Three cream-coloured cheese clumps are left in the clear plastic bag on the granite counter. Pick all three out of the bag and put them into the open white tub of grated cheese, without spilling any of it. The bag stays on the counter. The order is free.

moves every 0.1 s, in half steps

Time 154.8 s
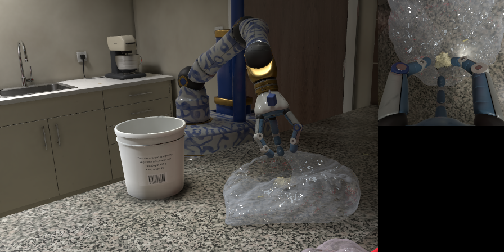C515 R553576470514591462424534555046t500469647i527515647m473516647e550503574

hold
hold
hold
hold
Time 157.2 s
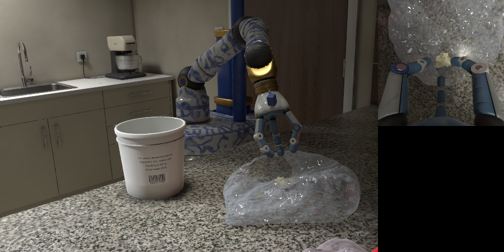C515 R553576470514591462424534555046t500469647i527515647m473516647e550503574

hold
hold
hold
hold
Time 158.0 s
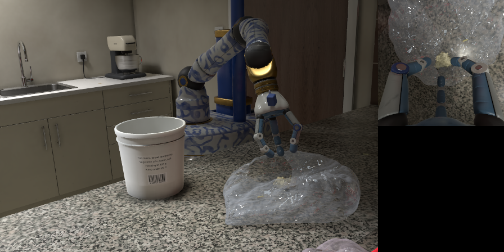C515 R553576470514591462424534555046t500469647i527515647m473516647e550503574

R498506500504498500500t500499500
R498514498508496497500t500493500i506503500m495503500
R497528494514494496500t500492500i507504500m494503500
R499536494520494496500
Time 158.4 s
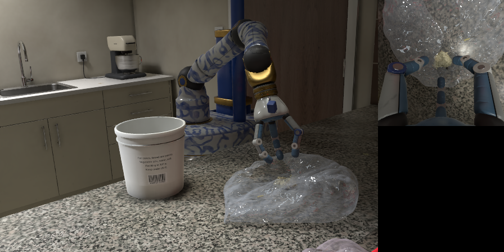C515 R553581469516594469422531555057t500463647i532518647m469518647e548506570

R503540492524494497500
R505538491522494500500m498501500
R507536491520494502500
R509532493517496504500
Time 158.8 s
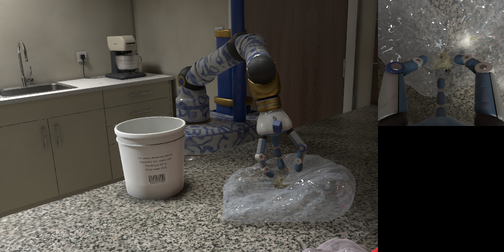C515 R554588468516598485420522556061t500461647i534519647m467519647e543516560

R508532495513498505500
R506530497509498505500
R504526500504500504500
R502522500502500502500
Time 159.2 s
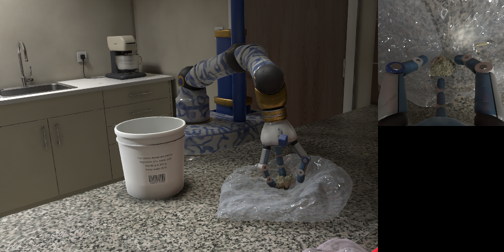C515 R555595468513599491419516557061t500461647i534519647m467519647e541524555

R500516500
R500510500
R500506500
hold
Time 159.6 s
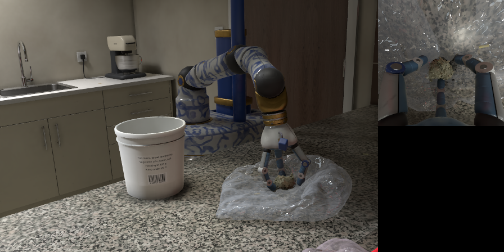C515 R555596468513599491419516556061t500461647i534519647m467519647e541526554

Ri499500500
hold
hold
Ri499500499
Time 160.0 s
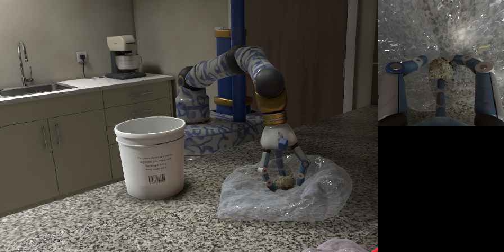C515 R555596468513599491419516556061t500461647i534519647m467519647e541526554

hold
hold
hold
hold
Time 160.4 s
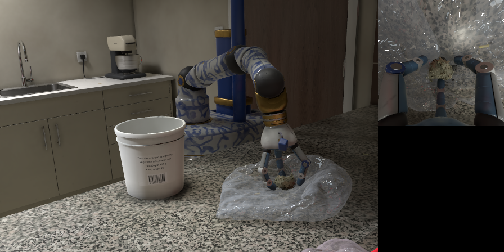C515 R555596468513599492419516556061t500461647i533519646m467519646e541526554

Ri501500501
hold
hold
hold
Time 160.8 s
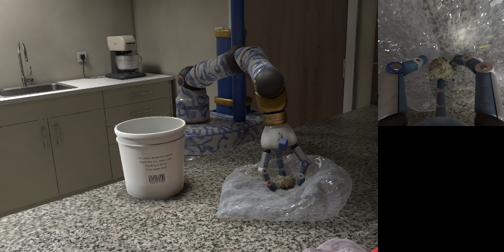C515 R555596468513599492419516556061t500461647i533519647m467519647e541526554

hold
Ri500501500
hold
hold
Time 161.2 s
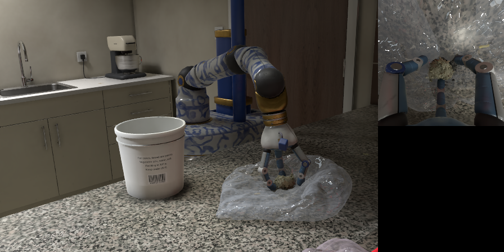C515 R555596468513599491419516556061t500461647i533519647m467519647e541526554

hold
hold
Ri501501500
hold
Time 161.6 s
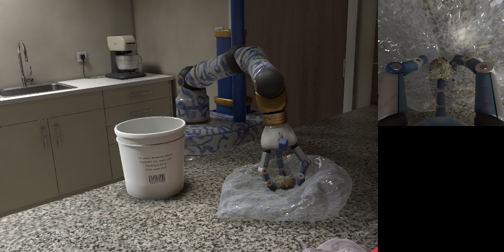C515 R555596468513599492419516556061t500461647i533519646m467519647e541526554

hold
hold
hold
hold
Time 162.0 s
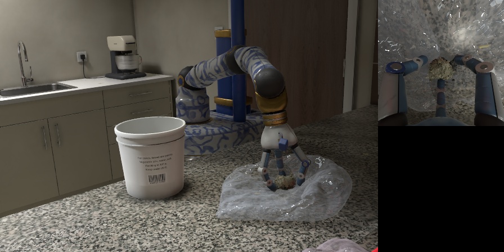C515 R555596468513599492419516556061t500461647i533519646m467519647e541526554

hold
hold
hold
hold
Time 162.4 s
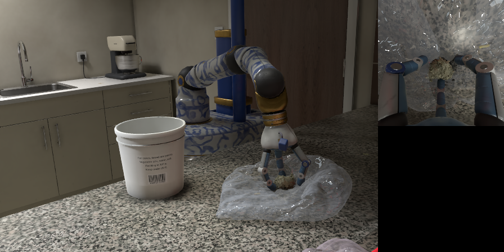C515 R555596468513599492419516556061t500461647i533519646m467519647e541526554

hold
hold
hold
hold
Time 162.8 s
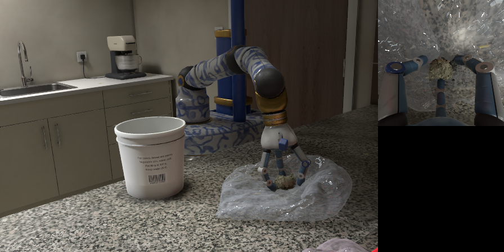C515 R555596468513599492419516556061t500461647i533519646m467519646e541526554

hold
hold
hold
Ri500500501
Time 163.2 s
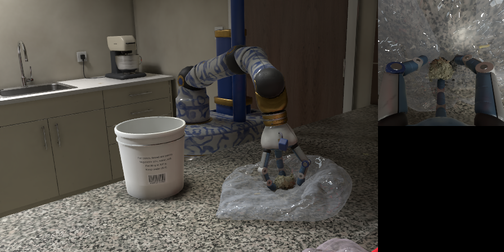C515 R555596468513599492419516556061t500461647i533519646m467519646e541526554

hold
hold
hold
Ri501501500m499501500
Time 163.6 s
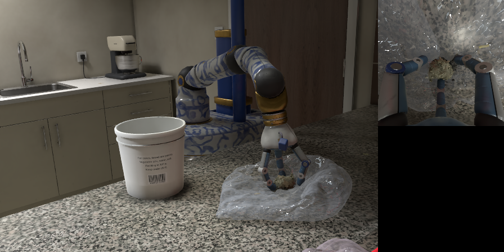C515 R555596468513599491419516556061t500461647i533519647m467519647e541526554

R500502500t500503500i497499500m502499500
R500496500t500509500i492496500m507496500
R500488502t500513500i489494500m510494500
R498476502t500513500i489493500m510494500
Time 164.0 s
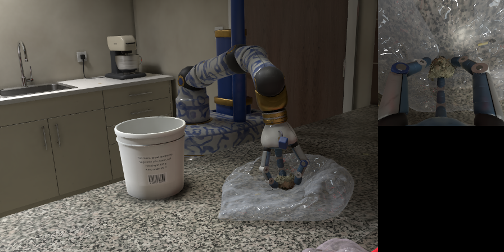C515 R555595468513599491419516556043t500471647i525515647m473515647e541525555

R498468504500500498500t500506500i495497500m509495500
R497468506t500505500i495497500m505498500
R495474507500500498500t500502499i498499499m501499499
R495480507498500498500t500506498i493496497m505497498
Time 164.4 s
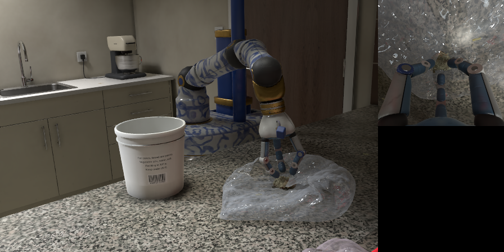C515 R554589469514599491419517556030t500478646i520512646m479512646e541521556

R495484507498500498500t500501500i499499500m502499500
R495486507
R492486505500500498500t500498501
R494490505
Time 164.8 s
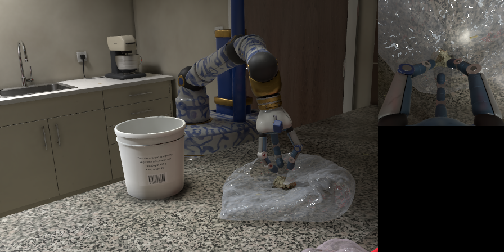C515 R553586470516598490419519556027t500478647i519511647m481511646e542518558

R496492502
hold
hold
hold
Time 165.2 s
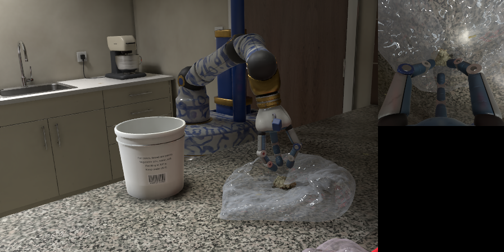C515 R553585470516598490419519556028t500478647i519511647m481511647e542517558

hold
hold
hold
hold
